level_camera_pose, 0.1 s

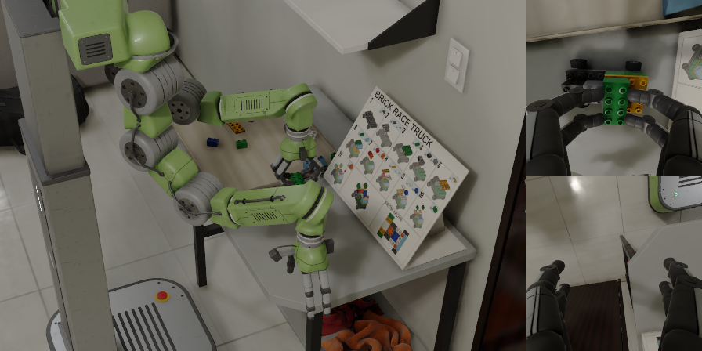R 101 1338 1327, 0 100 0, -28 0 96, 126, tips 18 -74 147, 18 74 147, -18 74 147, -18 -74 147. L 90 1359 1748, 1 100 0, 96 -1 27, 26, tips 18 22 130, 18 -19 130, -18 -20 130, -18 21 131. Base. Camera 1439, 0 61 79, 100 0 0
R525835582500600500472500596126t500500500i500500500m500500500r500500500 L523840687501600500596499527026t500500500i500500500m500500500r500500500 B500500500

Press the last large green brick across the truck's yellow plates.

L522840687501600500596499527011t500498499i500507497m500508497r500490496
